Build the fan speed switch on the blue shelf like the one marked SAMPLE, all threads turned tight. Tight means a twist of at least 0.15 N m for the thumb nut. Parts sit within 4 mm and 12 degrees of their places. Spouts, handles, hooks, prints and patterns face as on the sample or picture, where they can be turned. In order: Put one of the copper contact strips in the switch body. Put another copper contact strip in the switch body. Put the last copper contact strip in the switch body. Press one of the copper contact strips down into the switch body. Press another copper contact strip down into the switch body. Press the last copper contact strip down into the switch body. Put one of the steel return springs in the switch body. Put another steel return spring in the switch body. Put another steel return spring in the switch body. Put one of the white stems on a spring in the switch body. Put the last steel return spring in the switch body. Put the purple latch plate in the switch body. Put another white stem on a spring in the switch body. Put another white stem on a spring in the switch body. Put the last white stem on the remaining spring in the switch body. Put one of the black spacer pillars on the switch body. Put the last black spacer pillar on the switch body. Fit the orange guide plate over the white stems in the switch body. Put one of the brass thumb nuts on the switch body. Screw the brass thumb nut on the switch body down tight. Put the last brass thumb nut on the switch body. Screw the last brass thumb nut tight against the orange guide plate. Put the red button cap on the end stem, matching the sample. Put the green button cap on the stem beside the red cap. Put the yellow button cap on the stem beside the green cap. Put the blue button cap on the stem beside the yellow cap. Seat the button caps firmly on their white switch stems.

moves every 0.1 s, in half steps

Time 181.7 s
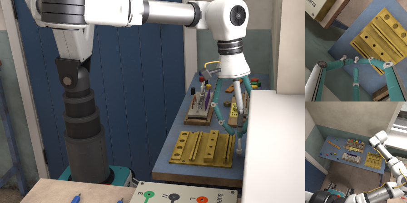C524 R546623470508599487500514599018t500485700i513508700m487508699e452533459

hold
R500506500
R500516500
R500524498
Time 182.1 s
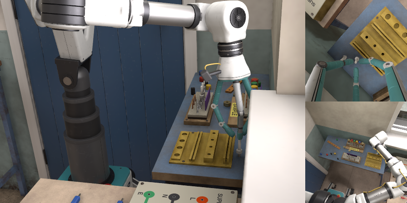C524 R546624469508599486500514599018t500485700i513508700m487508699e452534459

R500528498
R500530498
R500526500
R500518500
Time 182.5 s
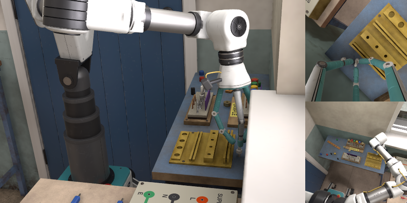C524 R546629469508599486500514599018t500485700i513508700m487508699e452536459

hold
hold
hold
hold
Rt500507500i494496500m506497500
